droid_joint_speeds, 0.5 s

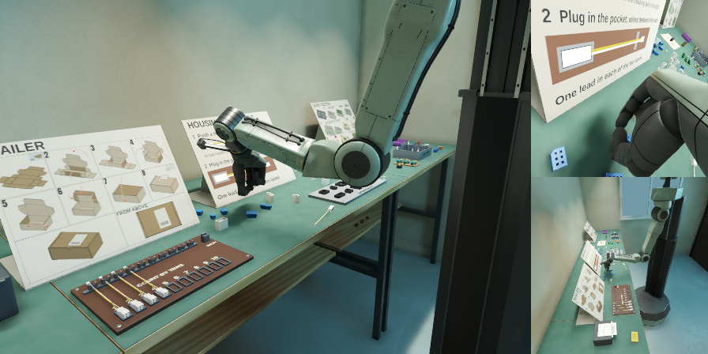R joints 35 10 96 -37 -98 73, 409 -373 827, -1 0 -100, -44 -90 0, 0, tips 22 46 129, 25 65 131, 8 53 77, -13 50 70. Torso joints 674. Base. Camera 427 632 1157, -7 -96 -26, -100 8 -2

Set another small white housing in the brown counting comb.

[-0.05, -0.30, 0.38, 0.35, 0.50, -0.93, 1.00, 0.000, 0.000, 0.000, 0.000, 0.000, 0.000, 0.000, 0.000, 0.000, -0.002, 0.004, -0.001, 0.000, 0.000, 0.000, 0.000]
